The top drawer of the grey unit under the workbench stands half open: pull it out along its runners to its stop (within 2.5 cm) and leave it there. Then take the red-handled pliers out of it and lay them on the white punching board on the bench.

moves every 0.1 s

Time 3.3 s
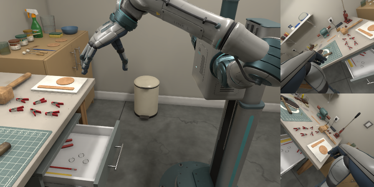C529 R454582517499600500401499487093t515490622i521603619m504605623r487605619l472601598e547530576 L475561399501600500599499512093t515510622i521397619m504395623r487394619l472398598e573543365

hold
R500498500 L500498500
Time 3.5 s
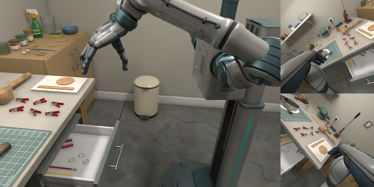C529 R454582517499600500401499487093t515490622i521603619m504605623r487605619l472601598e547530576 L475561399501600500599499512093t515510622i521397619m504395623r487394619l472398598e573543365

R500492500e500492500 L500492500e500492500
R500484500e500483500 L500483500e500483500
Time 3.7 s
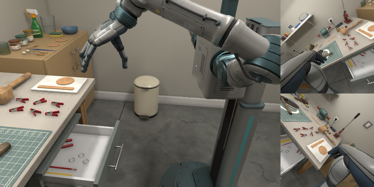C529 R454581517499600500401499487093t515490622i521603619m504605623r487605619l472601598e547528576 L475560399501600500599499512093t515510622i521397619m504395623r487394619l472398598e573541365

R500477500e500478500 L500477500e500478500
R501473500e501477499 L501474500e500476501
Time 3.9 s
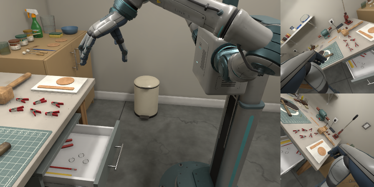C529 R454574517499600500401499487093t515490622i521603619m504605623r487605619l472601598e547523576 L475553399501600500599499512093t515510622i521397619m504395623r487394619l472398598e573536365

R500475500e501478499 L500475500e500477501
R500480500e500480500 L500479500e500479500
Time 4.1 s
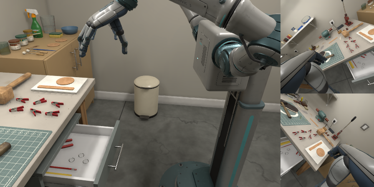C529 R454569517499600500401499487093t515490622i521603619m504605623r487605619l472601598e547518576 L475547399501600500599499512093t515510622i521397619m504395623r487394619l472398598e573531366

R500481500e500480500 L500481500e500480500
R500481500e500480500 L500481500e500481500
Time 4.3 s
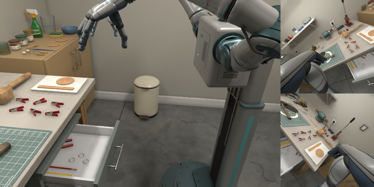C529 R454566517499600500401499487093t515490622i521603619m504605623r487605619l472601598e547514576 L475544399501600500599499512093t515510622i521397619m504395623r487394619l472398598e573527366

R500481500e500481500 L500481500e500481500
R500482500e499481500 L500482500e500481500
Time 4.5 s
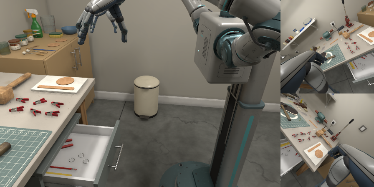C529 R454560517499600500401499487093t515490622i521603619m504605623r487605619l472601598e547510576 L475539399501600500599499512093t515510622i521397619m504395623r487394619l472398598e573522366

R500486500e499482501 L500486500e500483498
R500493500e499488501 L500493500e500490498
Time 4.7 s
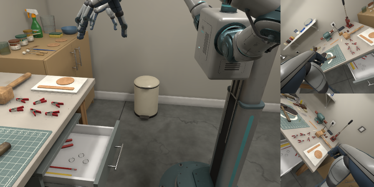C529 R454558517499600500401499487093t515490622i521603619m504605623r487605619l472601598e547506576 L475537399501600500599499512093t515510622i521397619m504395623r487394619l472398598e573519365

hold
hold
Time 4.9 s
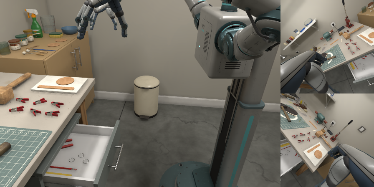C529 R454558517499600500401499487093t515490622i521603619m504605623r487605619l472601598e547504576 L476537399501600500599499512093t515510622i521397619m504395623r487394619l472398598e574518365

hold
hold
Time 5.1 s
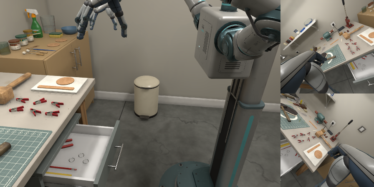C529 R454558517499600500401499487093t515490622i521603619m504605623r487605619l472601598e547505576 L475537399501600500599499512093t515510622i521397619m504395623r487394619l472398598e573518365

R500499500 L502511505500501501500t500497500i500503501m500503500r500503500l500502501e497511495
L503525509500501502500t500488500i500511503m500512500r500512500l500508504e496524489
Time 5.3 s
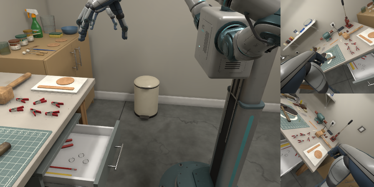C529 R454557518499600500401499487093t515490622i521603619m504605623r487605619l472601598e547505576 L476540400500600500599500512093t515508622i521398620m504397623r488397620l472400599e573520364

L504538513500502502500r500512500e495533487
L505545515500503503500t500491501i500503501m500502500r500505500l500504502e498537487
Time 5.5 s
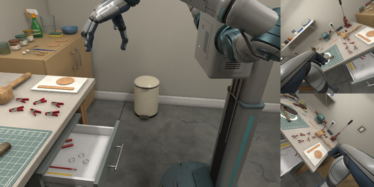C529 R454558517499600500401499487093t515490622i521603619m504605623r487605619l472601598e547504576 L477549403498600500599502510078t515499622i521406622m504406623r488406620l472405602e572527361

L506548517500503503500t500497500i500501500m500503500r500502500l500499500e502534489
L507549518501502503500i500502501l500502501
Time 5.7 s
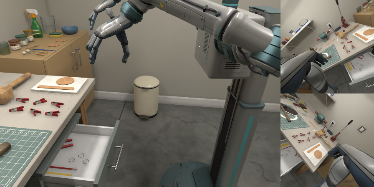C529 R454558517499600500401499487093t515490622i521603619m504605623r487605619l472601598e547504576 L478557406496600499600504508078t515497623i521405622m504404623r488405620l472405602e573535359

L506549518501502503500
L506550518500503504500l500502501
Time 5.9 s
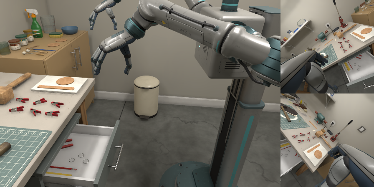C529 R454557517499600500401499487093t515490622i521603619m504605623r487605619l472601598e547504576 L479571411493600500600507506075t515497622i521408622m504407623r488406620l472407603e574540358

L506550517500503503500
L506550517500503503500
